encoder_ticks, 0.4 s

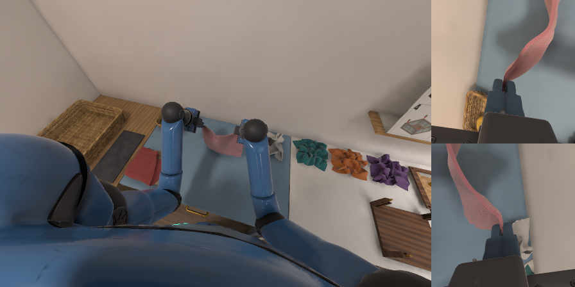R joints -30 18 118 -8 -101 -66, 545 20 1048, 55 17 -81, 83 -1 56, 3. L joints 7 12 127 15 -106 -92, 547 220 1048, 55 -18 -82, -83 1 -56, 4. Torso joints 696. Base. Camera 98 19 1610, 54 15 -83, 27 -96 0
1706,2254,3390,1961,896,1293,3,2129,2187,3496,2215,837,998,4,696,0,0,2048

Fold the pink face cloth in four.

1701,2254,3403,1957,894,1290,0,2134,2182,3516,2218,836,999,7,696,0,0,2048
